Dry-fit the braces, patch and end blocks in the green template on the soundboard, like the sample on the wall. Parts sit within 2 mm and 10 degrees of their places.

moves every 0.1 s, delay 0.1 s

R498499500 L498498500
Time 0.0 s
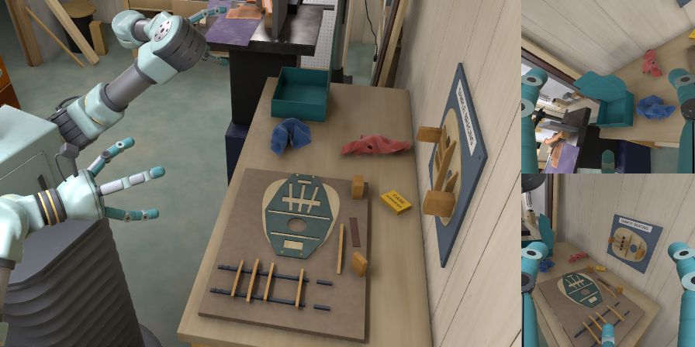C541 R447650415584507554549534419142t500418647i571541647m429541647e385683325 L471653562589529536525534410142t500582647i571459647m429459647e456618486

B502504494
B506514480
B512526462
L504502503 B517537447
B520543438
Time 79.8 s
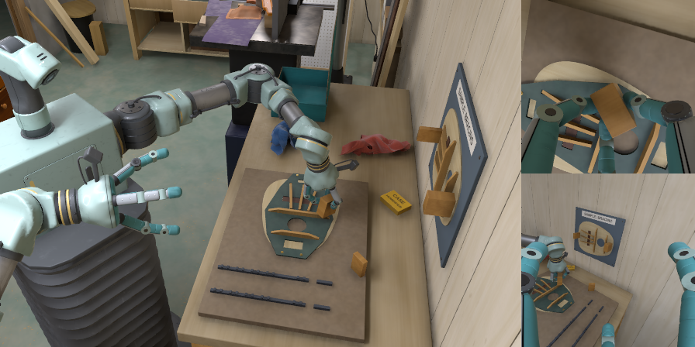C541 R459650404596507529525534409142t500418647i571541647m429541647e375682335 L542741490527596507542495409027t500528647i514489644m485489644e496677549

L461500465498540492500
L461500466499538491500i501510499m498508499
L463501467500534491500
L465502470500529492500
L469504473501523493500
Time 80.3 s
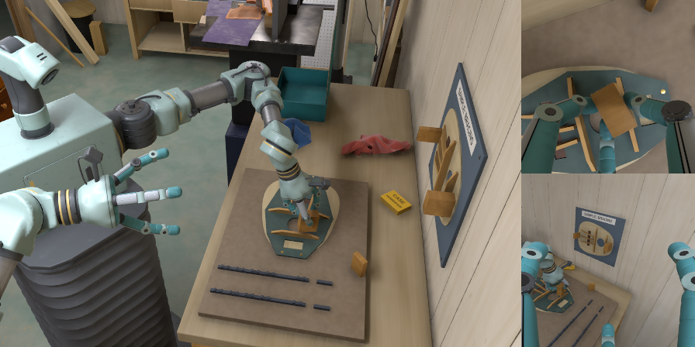C541 R459650404596507529525534409142t500418647i571541647m429541647e375682335 L529741477537593491495492400027t500528647i515489645m485489644e495678551

L477506479500516495500
L484507486
L491505492
hold
Lt500485494m498509499
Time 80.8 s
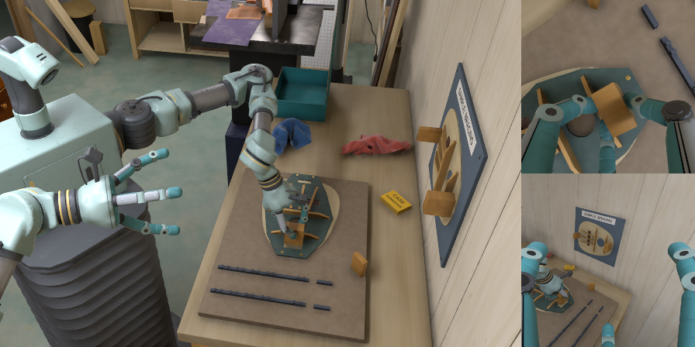C541 R459650404596507529525534409142t500418647i571541647m429541647e375682335 L522744470540591484477493403027t500528647i514489645m485489644e496679548

hold
hold
L499502501501500500500
L500504502502500499500
L500506502
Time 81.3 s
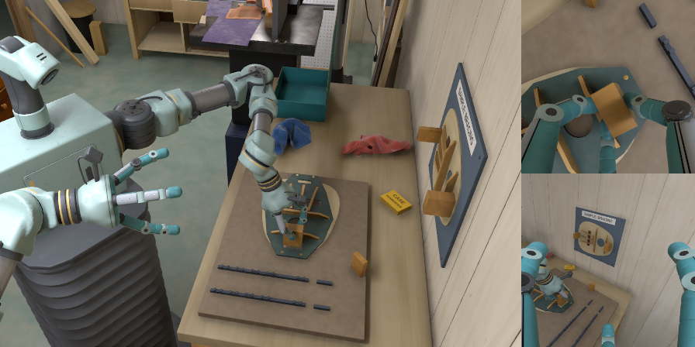C541 R459650404596507529525534409142t500418647i571541647m429541647e375682335 L522745470539591485477494403027t500528647i514489645m484490644e497679548

L500504501
L499503501
L499502500e503498497
L498502500
L499502500
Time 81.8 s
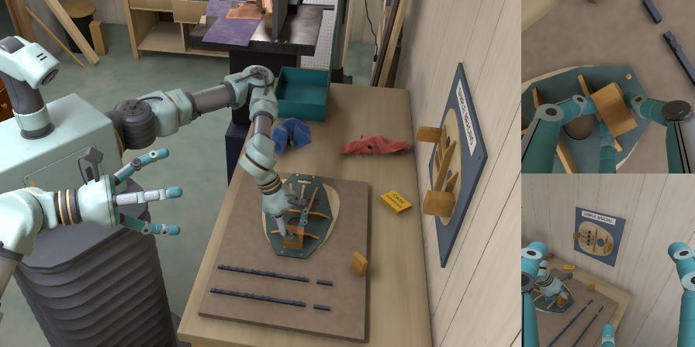C541 R459650404596507529525534409142t500418647i571541647m429541647e375682335 L522747470540591486477495403027t500528647i514489645m484490644e497679548

L498502500
hold
L498500500
hold
hold
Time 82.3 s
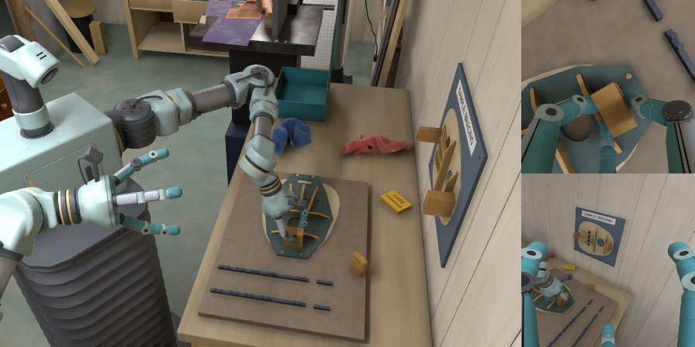C541 R459650404596507529525534409142t500418647i571541647m429541647e375682335 L522748470540591486477495403027t500528647i514489645m484490644e497679547

hold
L499499500t500492497i500504499m499503499
Lt500499500i499500500m501500500
Lt500501500i501499500m499499500
L498498501t500503500i503499500m497499500
L497493501t500504499i505499500m495499500
L495485502t500507499i512495501m489495501
L493474502t500507500i513494502m488494502
L494466501500501500500t500503500i511495502m490495502
